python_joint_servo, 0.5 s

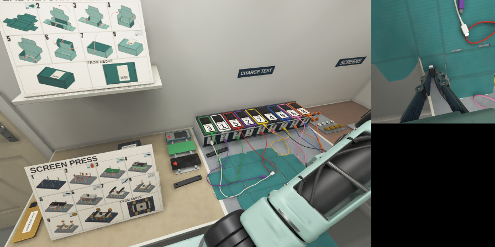R joints 79 48 8 91 -10 41 -161, 188 -522 24, 0 0 -100, 100 9 0, 15. Torso joints 374. Base. Camera 2 115 698, 73 -19 -65, -25 -97 0
arm.servo_j([1.379, 0.838, 0.145, 1.595, -0.166, 0.716, -2.817])
arm.gripper.move(0.015)
torso.move(0.374)
base.move(0.000, 0.000, 0.000)

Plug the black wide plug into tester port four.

arm.servo_j([1.347, 0.724, 0.183, 1.580, -0.152, 0.855, -2.593])
arm.gripper.move(0.000)
